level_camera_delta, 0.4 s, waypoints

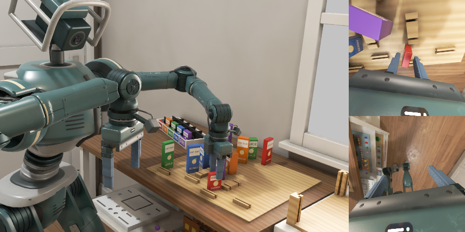R -101 404 866, 0 100 0, -39 0 -92, 110. L 165 576 1259, 0 100 0, 40 0 -92, 35. Base. Camera 647, 1 29 96, 100 -4 0

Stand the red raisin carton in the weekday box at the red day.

L500500500500500500482 B500500500
